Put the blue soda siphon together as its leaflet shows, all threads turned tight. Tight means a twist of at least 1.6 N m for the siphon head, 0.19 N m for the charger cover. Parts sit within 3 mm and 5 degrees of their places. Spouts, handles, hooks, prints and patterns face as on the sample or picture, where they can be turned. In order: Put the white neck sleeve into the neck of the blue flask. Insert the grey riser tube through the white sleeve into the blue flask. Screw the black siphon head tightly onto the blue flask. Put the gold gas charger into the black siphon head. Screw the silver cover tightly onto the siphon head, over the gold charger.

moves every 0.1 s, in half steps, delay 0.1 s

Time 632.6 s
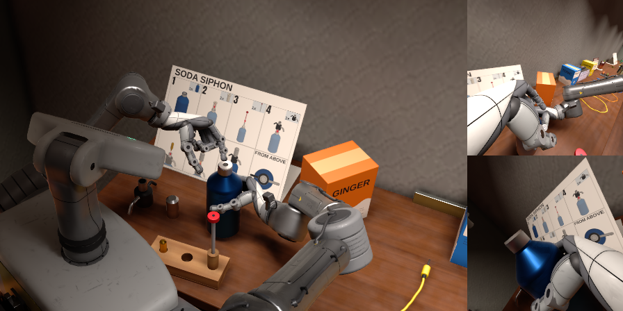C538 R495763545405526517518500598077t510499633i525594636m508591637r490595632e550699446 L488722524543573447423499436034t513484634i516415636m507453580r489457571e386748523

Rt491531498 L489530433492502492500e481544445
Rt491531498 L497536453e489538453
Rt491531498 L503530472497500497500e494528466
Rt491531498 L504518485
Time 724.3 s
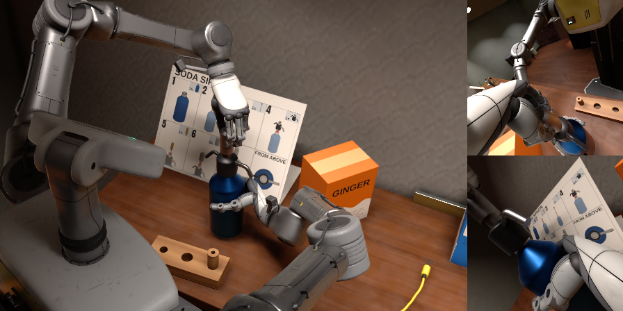C538 R495763545403518518518500598071t511504633i525595635m508589637r490596632e549703445 L499717544502600499455501589029t515473634i525428635m507428635r489456571e411643545

Rt490527498 L498498496502546499500t501484496i499509498m500507498r500500497
Rt490527497 L500498496503576501500t501485496r500500497
Rt490527497 L502498495503600501500t501483495i499511497m500508497r500500497e602514495
Rt490527498 L501498493503612501500t501480495i498512497m500509497r500500497
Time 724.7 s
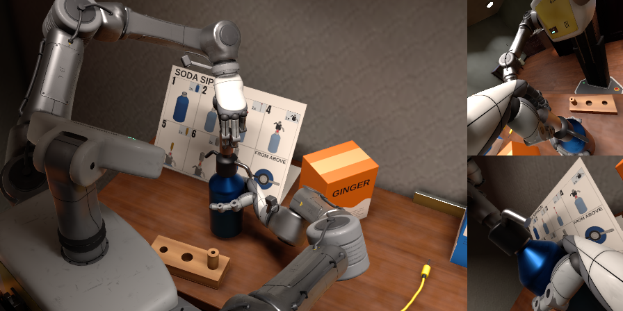C538 R495763546403519518518500598071t511504633i525595635m508589637r490596632e549703445 L499717545503600500491500600027t515471634i526428636m507428635r489456566e423645546

Rt490527498 L501498493503616501500t502478493i498513496m499510496r500499497
Rt490527498 L499496494504616500500t502478493r500499497e595498477
Rt490527497 L498496494505616502500t502478493r500499497
Rt490527497 L498496494505616502500t502478494m500509497
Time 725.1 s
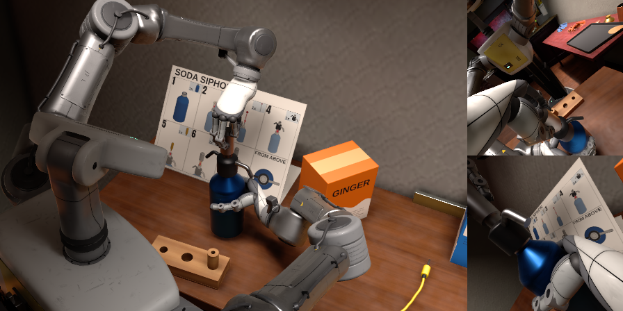C538 R495763546403518518518500598072t511504633i525595635m508589637r490596632e549703445 L499717545503600499558499581026t515471634i526429636m506428635r489455563e437645543

Rt490527498 L499498494505616502500t502478494r500499498
Rt490527498 L499496494504614500500t502478494r500498499e531472476
Rt490527498 L498496496504616500500t502478493
Rt490527497 L498496496504616500500t502478493
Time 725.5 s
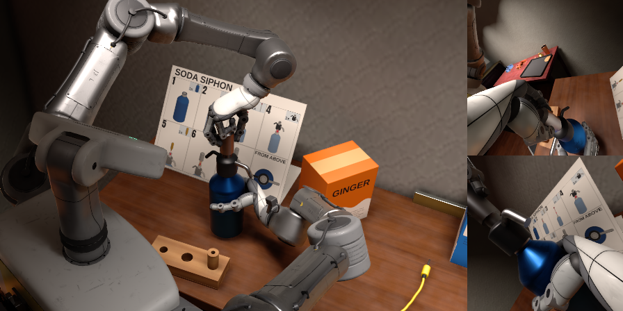C538 R495763546403518518518500598072t511504633i525595635m508589637r490596632e549703445 L499717544503600499600497504026t515471634i526429635m506428635r489453560e444638537

Rt490527497 L498496494504616500500t501478493e484464487
Rt490527498 L498498494504614500500t501478493
Rt490527498 L500496496504614500500t501478494
Rt490527498 L500496496504614500500t501478494
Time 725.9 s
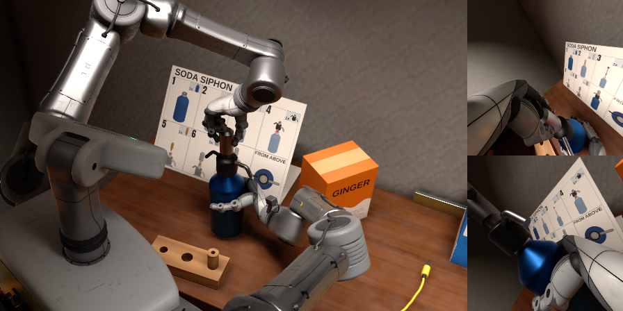C538 R495763545403518518518500598071t511504633i525595635m508589637r490595632e549703445 L499717544502600499571498430026t515471634i526429635m506428635r489453560e437631536

Rt490527497 L498498496504614500500t501478494e424486511
Rt490527497 L498498496502614499500t501477493m500508497
Rt490527498 L498498494502614499500t501477493
Rt490527498 L498498494502614499500t501477493e388520517
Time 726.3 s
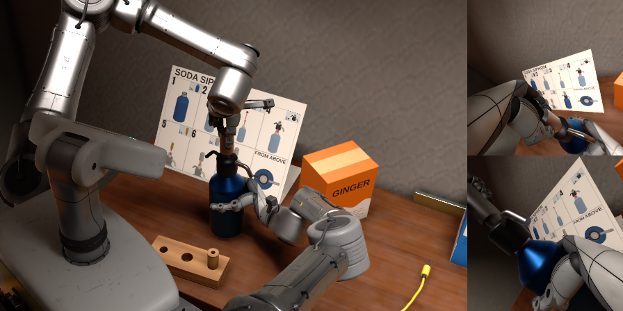C538 R495763545403518518518500598071t511504633i525595635m508589637r490595632e549703445 L499717544501600499498499400026t515471634i526429635m506428635r489453560e419630539

Rt490527498 L498498496501614497500t501477493
Rt490527497 L498498496501610497500t501478493
Rt490527497 L496498495501604497500t501478493e413542509
Rt490527498 L498498496501592497500t501478493
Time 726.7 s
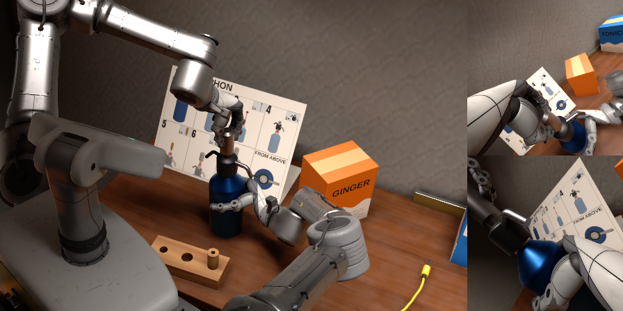C538 R495763545403518518518500598071t511504633i525595635m508589637r490595632e549703445 L499717544501600500427501432026t515471634i526429635m506428635r489453560e398636541

Rt490527498 L501498497499578498500t501478493
Rt490527498 L501498497498554496500t501478493
Rt490527497 L499498498498526496500t501478493
Rt490527497 L499496498t501478493
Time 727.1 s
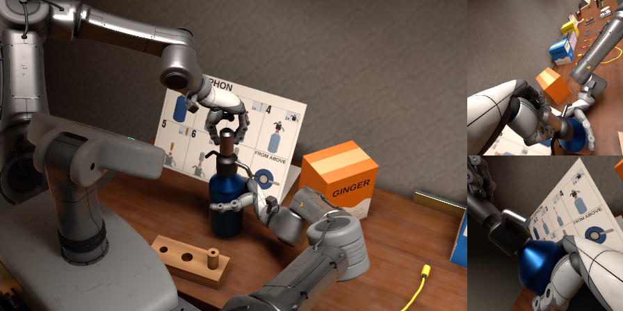C538 R495763546403518518518500598071t511504633i525595635m508589637r490595632e549703445 L499717544502600500404502474026t515471634i526429635m506428635r489453560e391642542

Rt490527498 Lt501478493
Rt490527498 Lt501478493
Rt490527498 Lt501478493
Rt490527497 Lt500483496i498509498m500506498
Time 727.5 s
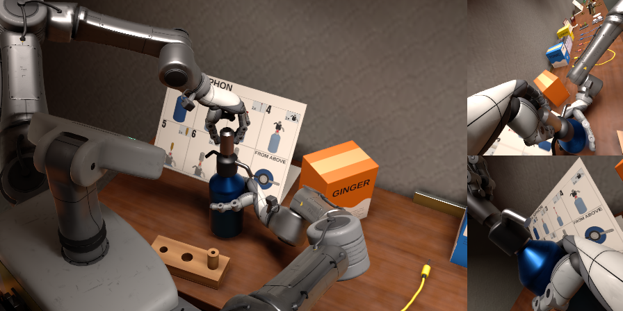C538 R495763545403518518518500598071t511504633i525595635m508589637r490595632e549703445 L499717544502600500403502474026t515471634i526429635m506428635r489453560e391642542

Rt490527497 Lt500494499i499503499m500502499
Rt490527498 Lt500501500i501500500m500499500
Rt490527498 L499494494i500499500
Rt490527498 L499494494500498500500
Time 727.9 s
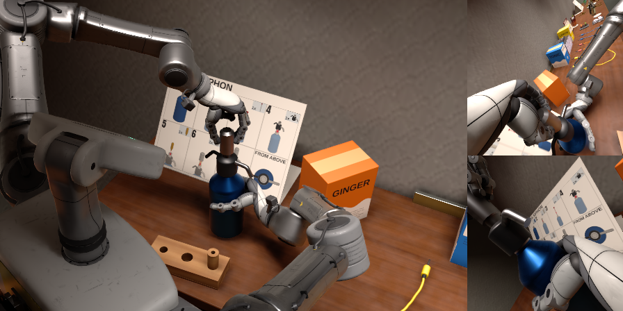C538 R495763546403518518518500598071t511504633i525595635m508589637r490595632e549703445 L499717545502600500403502474028t515472634i526428636m506427635r489453560e391642542

Rt490527497 L498494496500484500500t500500499i500499500m500499500
Rt490527497 L498496496500466500500t500502500i500497500m500497500
Rt490527498 L498496494498442501500t499506500i500492500m500493500r500501503e535462491
Rt490527498 L499496494498424501500t499507500i499491499m500493500r500503507
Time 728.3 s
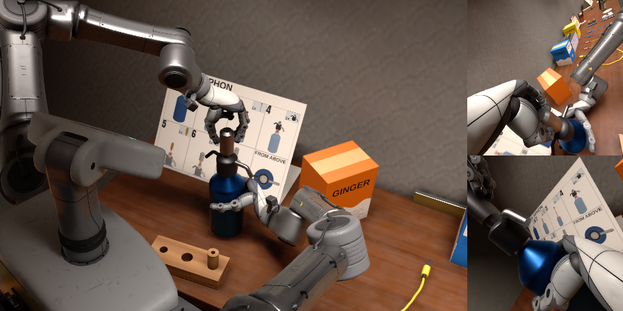C538 R495763546403518518518500598071t511505633i525595635m508589637r490595632e549703445 L499717545502600499407502464032t515474634i526426636m506426635r489453560e391640542

Rt490527498 L502494495498408501500t499505500i499495499r500503507
Rt490527497 L502496495501394502500i500499500r500502506
Rt490527497 L501496497501386502500r500501504e621462488
Rt490527498 L500496496499382503500r500500503
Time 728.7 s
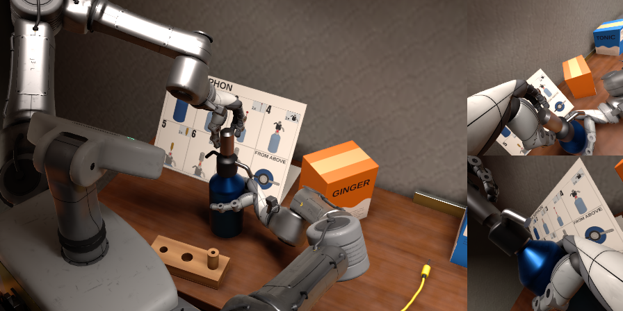C538 R495763545403518518518500598071t511504633i525595635m508589637r490595632e549703445 L499717545503600498454500411046t513481634i526418635m506419635r489457569e410630539

Rt490527498 L500496496499382503500
Rt490527498 L499498494499382503500e621498483
Rt490527497 L498498494497382503500
Rt490527497 L498498494497382503500
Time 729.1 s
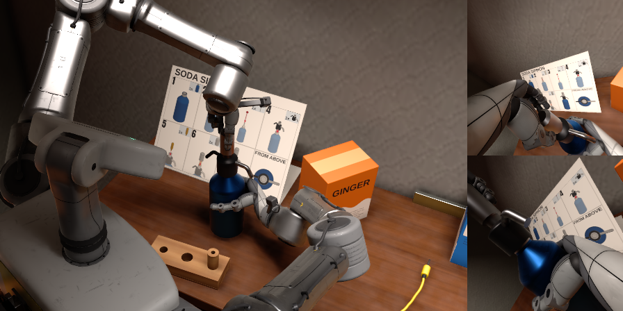C538 R495763545403518518518500598071t511504633i525595635m508589637r490595632e549703445 L499716545504600499534498406046t513481634i526418636m506419635r489456571e432628536

Rt490527497 L499498494497382503500e581532496
Rt490527498 L499500494497382503500
Rt490527498 L499498494496382502500
Rt490527497 L498500494496384502500e533544510
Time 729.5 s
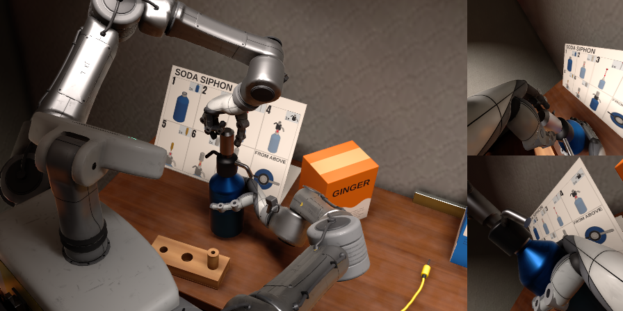C538 R495763545403518518518500598071t511504633i525595635m508589637r490595632e549703445 L499716545503600500593498463046t513481634i526418636m506419635r489456571e443635536

Rt490527497 L498500496496384500500
Rt490527497 L500498496496384500500
Rt490527498 L498498496496382500500
Rt490527498 L498498496496382500500e467532525
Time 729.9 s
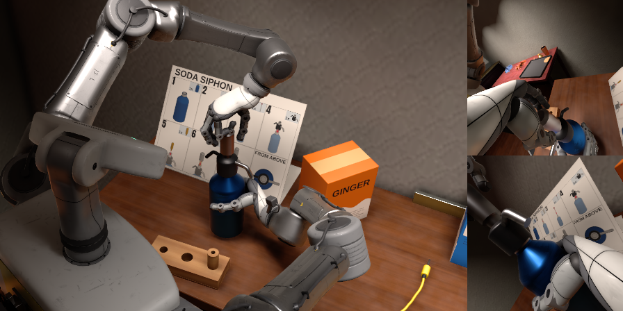C538 R495763545403518518518500598071t511505633i525595635m508589637r490595632e549703445 L499716545502600500591498542046t513481634i526418636m506419635r489456571e443642540

Rt490527497 L498498494495382498500
Rt490527497 L498496494497384497500
Rt490527497 L498496494497382497500e420508521
Rt490527498 L500496496495382498500
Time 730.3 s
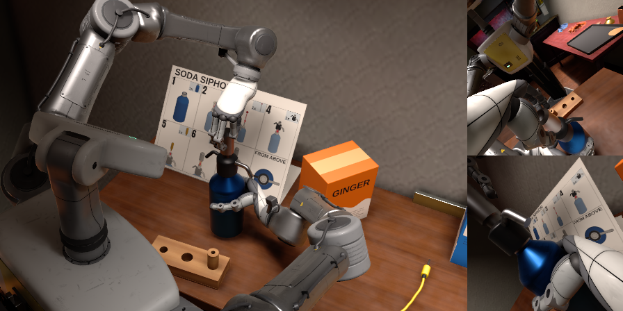C538 R495763546403518518518500598071t511505633i525595635m508589637r490595632e549703445 L499717545502600501530499595046t513481634i526418636m506419635r489456571e429644544

Rt490527498 L500496496495392498500
Rt490527497 L498496496497412497500
Rt490527497 L498496496498438496500
Rt490527497 L500496496498468496500
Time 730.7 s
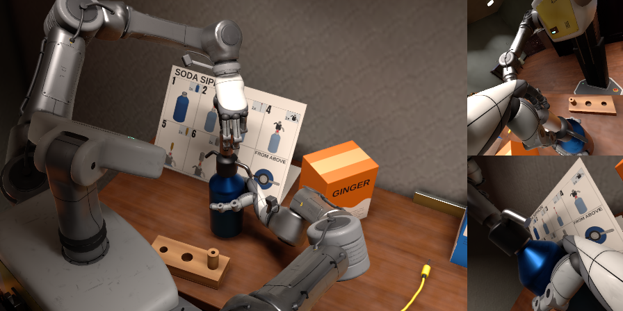C538 R495763545403518518518500598071t511504633i525595635m508589637r490595632e549703445 L499716545501600500462501593046t513481634i526418636m506419635r489456571e412643545

Rt490527498
Rt490527498
Rt490527497
Rt490527497 L498500496t500497500i500504500m500503500
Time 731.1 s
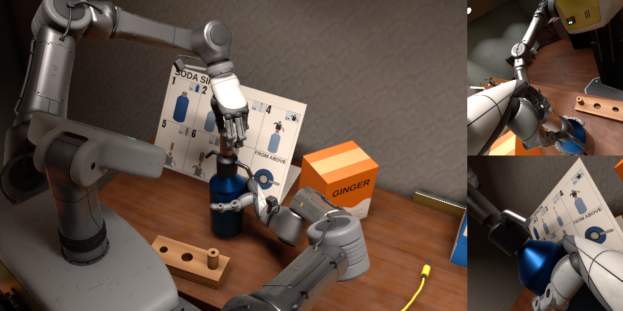C538 R495763545403518518518500598071t511504633i525595635m508589637r490595632e549703445 L499716545502600499454502589046t513481634i526418636m506419635r489456571e411643545

Rt490527497 L498502494t501495500i500505500m500504500
Rt490527498 L498502494i500505500m500504500
Rt490527498 L499500494t501496500i500505500m500504500
Rt490527497 Lt501496500i500506500m500504500
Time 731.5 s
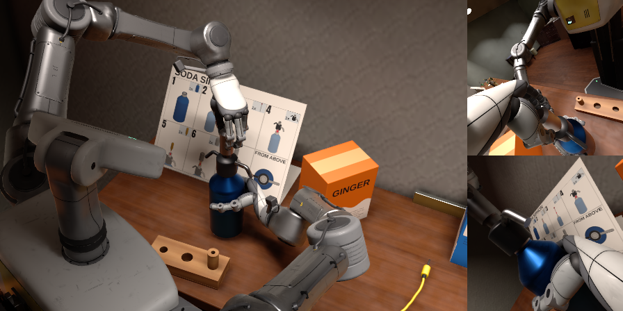C538 R495763545403518518518500598071t511504633i525595635m508589637r490595632e549703445 L499717545503600499455502589037t514477634i526423636m506422635r489456571e411643545

Rt490527497 Li500506500m501504500
Rt490527497 Lt501496500i500501500m501504500
Rt490527498 Lt500501500m500504500
Rt490527498 Lt500499500i499503499m499500500
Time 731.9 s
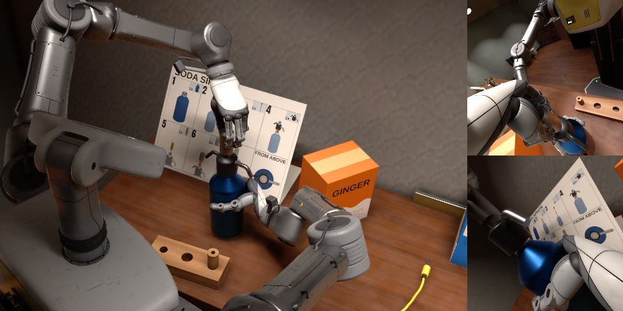C538 R495763545403518518518500598071t511504633i525595635m508589637r490595632e549703445 L499717544503600499455502589031t514474634i526427636m507428635r489456571e411643545

Rt490527497 L498498496t501491498i499508498m500503498r500500499
Rt490527497 L498498496502512499500t502482495i499511497m500507497r500500497
Rt490527497 L498498496502534499500t502477493i498513496m500510496e542504502
Rt490527498 L500498496503562501500t502478494r500500497
Rt490527498 L502498495503584501500t501479494r500500497
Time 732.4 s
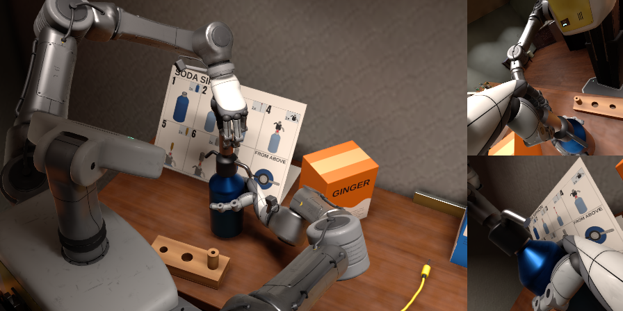C538 R494763546403519518518500598071t511505633i525595635m508589637r490595632e549703445 L499717545503600499469502595027t515472634i526429635m507429634r489456568e417643546

Rt490527497 L502498495504598500500t501479494r500500497
Rt490527497 L500496496504604500500t501479494r500500497
Rt490527497 L498496494504604500500t501479494r500499497e594500482
Rt490527498 L498496494505604502500t501479494r500499497
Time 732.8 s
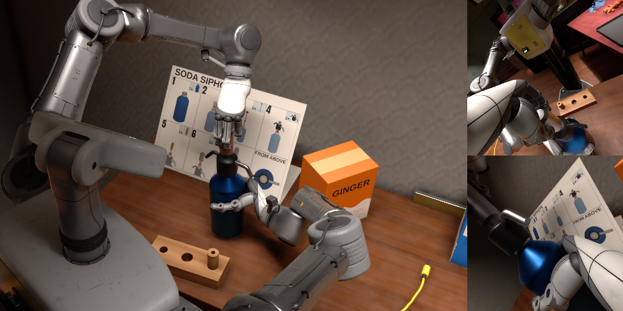C538 R495763546403518518518500598071t511505633i525595635m508589637r490595632e549703445 L499717545504600499536499593027t515472634i526429635m507429634r489456564e433645544

Rt490527498 L499496494505604502500t501479494r500499497
Rt490527497 L499496494505604502500t501479494r500499498
Rt490527497 L500496496504604500500t501479494i498513497r500499499
Rt490527497 L500498496504604500500t501479494r500498499e534474477
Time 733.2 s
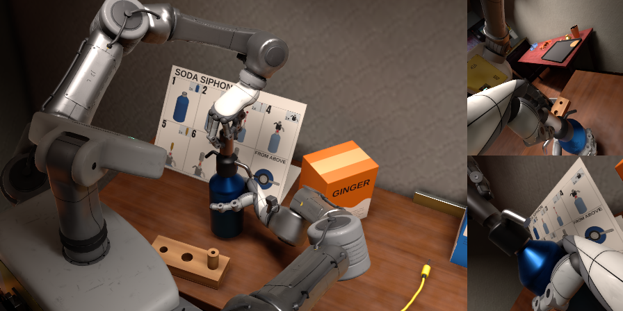C538 R495763545403518518518500598071t511505633i525595635m508589637r490595632e549703445 L499717545503600499589497545027t515472634i526429635m507429634r489455561e443641540

Rt490527498 L500496496504604500500t501479494
Rt490527498 L498496494504604500500t501478494
Rt490527497 L498496494504606500500t501478494
Rt490527497 L498496496504604500500t501478493e480468489
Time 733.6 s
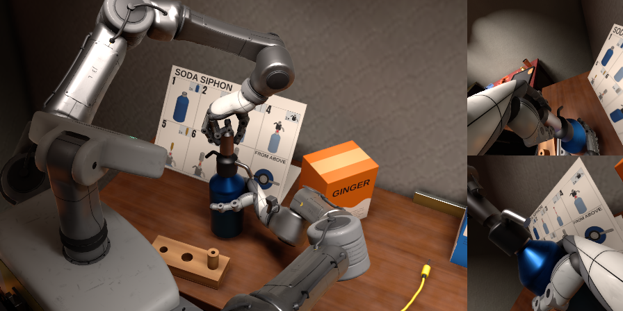C538 R495763545403518518518500598071t511504633i525595635m508589637r490595632e549703445 L499718545503600499596497474027t515472634i526429636m507429634r489453560e443635537

Rt490527497 L500496496504596500500t501478493m500508497
Rt490527498 L500496496504580500500t501478493
Rt490527498 L499496494502558499500t500479494
Rt490527497 L500498496502530499500t500479494
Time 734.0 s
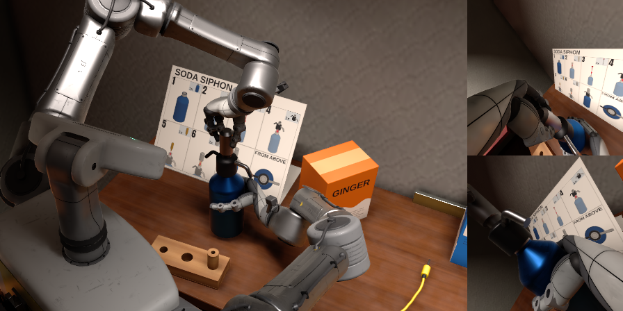C538 R495763545403518518518500598071t511504633i525595635m508589637r490595632e549703445 L499717545503600500562498421026t515472634i526429636m507429634r489453560e436630536

Rt490527497 L500498496t500479494
Rt490527497 Lt500479494
Rt490527498 Lt500479494
Rt490527498 L498496494500510500500t501470490i498517495m499512496
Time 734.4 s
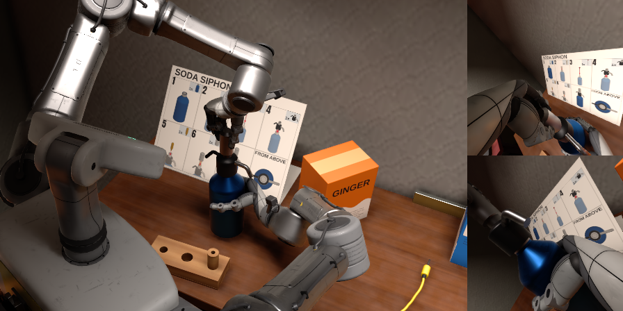C538 R495763546403518518518500598071t511505633i525595635m508589637r490595632e549703445 L499718545503600500555498417027t515472634i526429636m507429634r489453560e436629536

Rt490527497 L496496495500534500500t502468489i498518494m499513495
Rt490527497 L497496497502554499500t502467488i497519494m499515495
Rt490527497 L498498496502564499500t502467488m500515494
Rt490527498 L498498496502564499500t502467488e453498507
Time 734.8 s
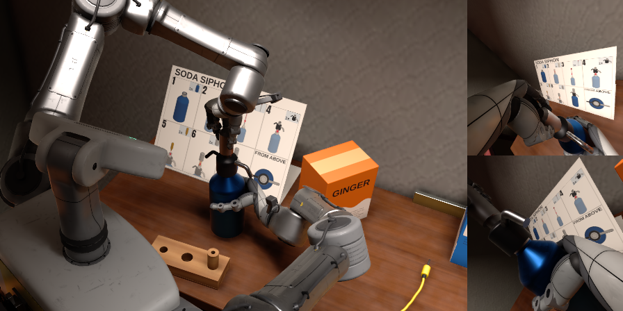C538 R495763546403518518518500598071t511505633i525595635m508589637r490595632e549703445 L499717545503600500532499405025t515471634i527430636m506429635r489453560e428629537

Rt490527498 L498498496502564499500t502467488
Rt490527497 L500496496502552499500t502467487
Rt490527497 L500496496502530499500t501467487
Rt490527497 Lt501467487i497520493
